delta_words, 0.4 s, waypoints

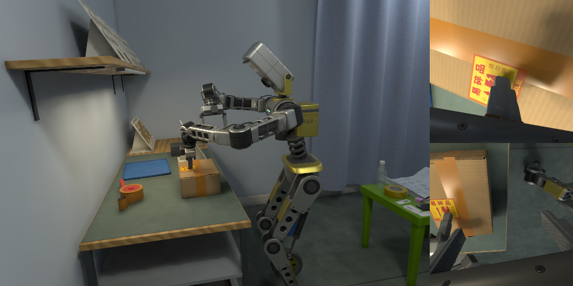R -15 275 1473, 10 96 -26, 93 0 36, 110. L -147 434 1346, -5 95 31, 16 31 -94, 0. Base. Camera 556, -1 23 97, 100 6 0

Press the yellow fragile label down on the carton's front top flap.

R right 0 L left 8 down 3 near 7 tipaway 0 open 1 B500500500
